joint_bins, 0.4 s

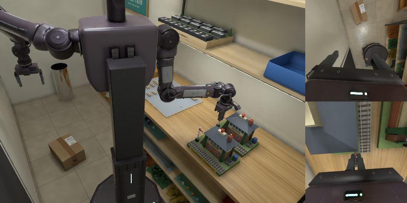R joints -1 2 97 90 17 -91 48, 1 -612 96, -1 -1 -100, -32 95 -1, 7. L joints -48 121 12 95 -48 17 118, 436 461 243, 0 0 -100, 0 -100 0, 110. Torso joints 929. Base. Camera -808 142 941, 76 -28 -59, -31 -95 5

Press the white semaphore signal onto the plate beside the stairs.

126 128 126 128 129 129 130 16 128 128 128 128 128 128 128 255 128 128 128 128
